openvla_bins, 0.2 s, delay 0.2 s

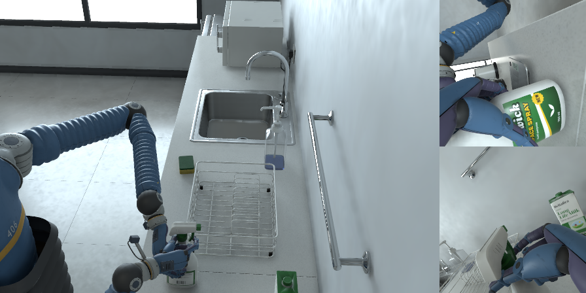R -116 283 1508, 20 -38 90, 98 9 -18, 28, tips 16 12 147, 13 75 142, 7 35 71, -9 33 61. L -121 391 1580, 73 67 18, 31 -55 78, 60, tips 15 -1 145, 22 -78 142, 6 -75 142, -10 -72 138. Camera 1309, 0 -82 -58

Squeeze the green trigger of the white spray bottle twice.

129 128 128 128 128 128 68 128 128 126 129 130 129 128 128 128 128 128 128 128 128 128 128 128 128 99 128 129 128 128 128 128 128 128 128 128 128 128
